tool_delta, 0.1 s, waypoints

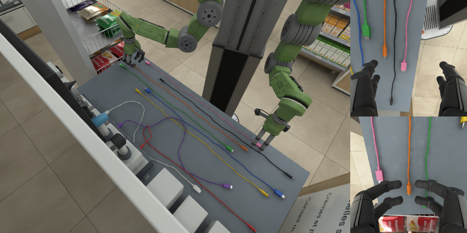R -231 780 844, 0 100 0, -68 0 -73, 23, tips 19 -20 130, 18 20 131, -18 20 130, -18 -19 131. L 396 753 359, 0 100 0, 62 0 79, 126, tips 18 74 147, 18 -74 147, -18 -74 147, -18 74 147. Base. Camera 821, 0 85 52, 100 -1 0

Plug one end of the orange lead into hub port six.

R503500508500500500501t500500500i500500500m500500500r500500500 L500500500500500502500i500500500 B500500500
